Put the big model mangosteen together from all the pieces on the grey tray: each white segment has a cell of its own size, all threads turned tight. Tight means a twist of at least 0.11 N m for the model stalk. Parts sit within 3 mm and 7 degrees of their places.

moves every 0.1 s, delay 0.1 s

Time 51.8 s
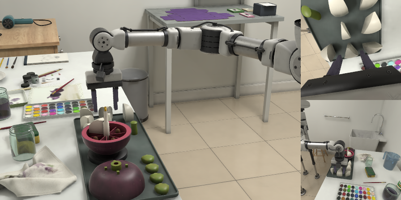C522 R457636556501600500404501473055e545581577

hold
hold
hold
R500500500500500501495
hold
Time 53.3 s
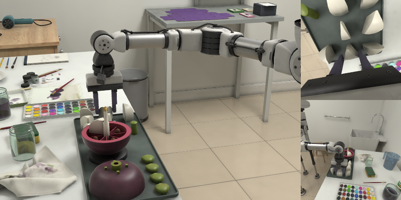C522 R457637556500600500404500473045e546582577

R500474499500505500500
R501461496500514499500e497479497
R502452490500524499500e498474496
R503448483500533500500e498472495
R505450476500539500500e496474493
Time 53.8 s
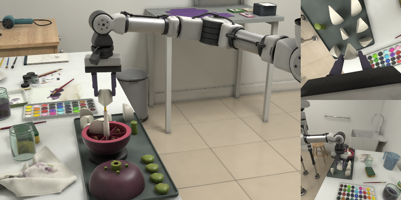C522 R458619553500600500400500498045e545574576

R506453470500543500500e494475491
R507458465500546499500e494476489
R507462461499548499500e494476488
R507466459499549500500e494477487
R508470457500549500500e494479486
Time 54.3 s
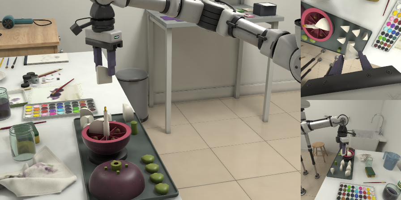C522 R462596535501600500431501572045e543561571

R509474455500549500500e493481485
R509477453500549500500e492480483
R509482451499549500500e492479481
R509487448499549500500e492481480
R510496447499547500500e490485479
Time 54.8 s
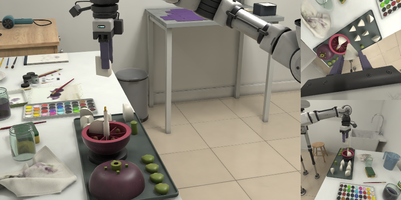C522 R467584511500600500514500599045e539550563

R510506448500544500500e490489480
R509521456500541500500e491496485
R506535467499536500500e492504492
R503544480499527500500e494512499
R501547492499516500500e495516504
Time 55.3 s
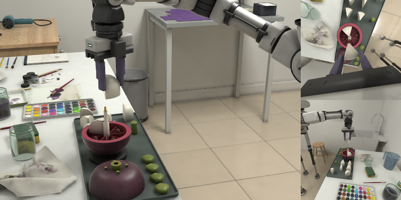C522 R472594488500600500577500564045e534546554

R501540498
R500529500
R500517500500500500500
hold
R500501500
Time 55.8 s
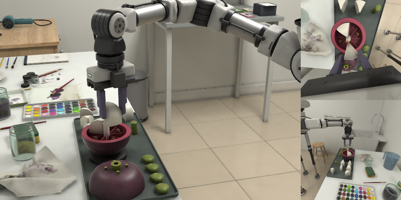C522 R472610487500600500582500557045e532553556

hold
hold
R500507501
R500515501
R500519500
R500518500501500500500
